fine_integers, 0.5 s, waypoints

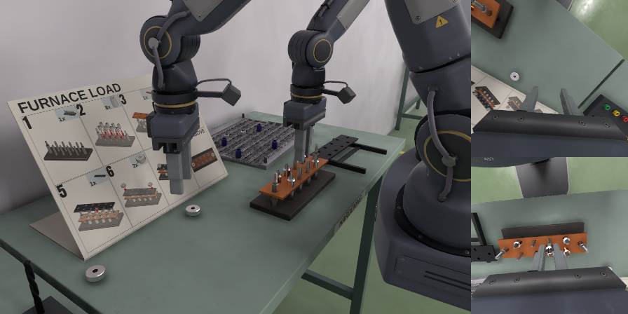R 355 1 110, 0 0 -100, 8 100 0, 16. L 460 292 146, 0 0 -100, -40 92 0, 44. Base. Camera 100 716 418, 47 -79 -39, -86 -51 -1
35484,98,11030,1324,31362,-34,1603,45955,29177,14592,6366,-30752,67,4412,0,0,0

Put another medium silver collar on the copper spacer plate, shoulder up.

35529,138,10269,1314,31353,-13,0,45913,29167,14611,6367,-30750,69,4412,3,-6,0
